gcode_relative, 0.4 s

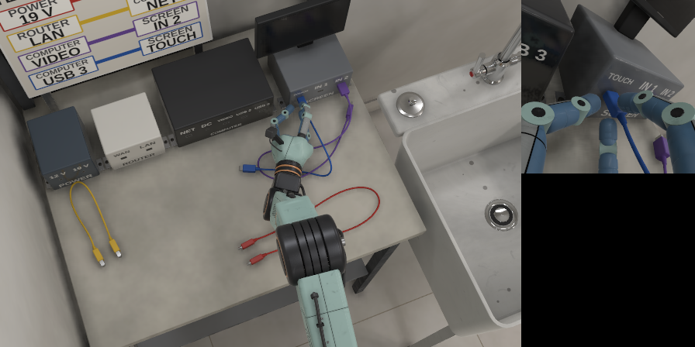R 650 -284 52, 79 -61 -12, -60 -79 7, 20, tips 0 -17 146, 16 10 146, -16 9 146. Base. Camera 83 145 1454, 31 -18 -93, -48 -88 1

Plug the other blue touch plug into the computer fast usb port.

G91 G1 X-17.7 Y11.7 Z23.7 A1.5 B12.4 C1.3 S24.3
M100 (thumb) 0.0 -3.2 -0.1
M100 (index) 2.2 0.3 0.0
M100 (middle) -1.3 0.8 0.0
